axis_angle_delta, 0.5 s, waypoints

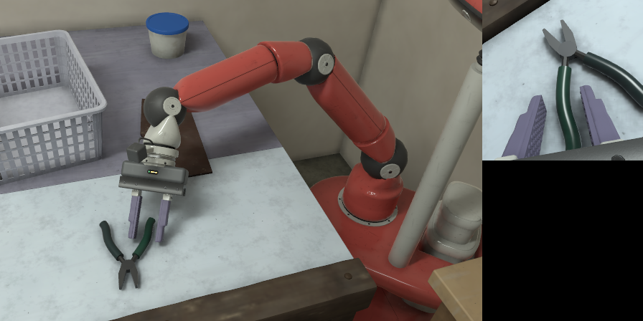R 381 599 19, -24 68 -70, 95 33 0, 36. Camera 35 1073 699, 28 -71 -65, -90 -43 8

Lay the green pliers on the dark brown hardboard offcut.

position: 0.0 0.0 -0.1; gripper: 0.0
